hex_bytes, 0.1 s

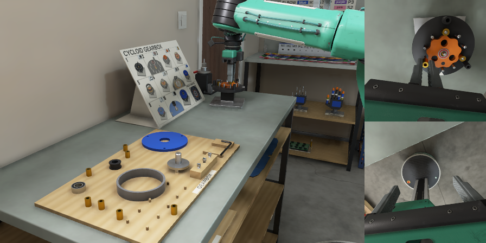R 499 25 1220, -1 100 -1, 62 1 78, 110. L 204 280 1330, 0 100 0, 47 0 88, 12. Base. Camera 403, 0 33 94, 100 0 0

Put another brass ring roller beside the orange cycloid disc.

8008008008008008000008017FD822800800800FFF800800800
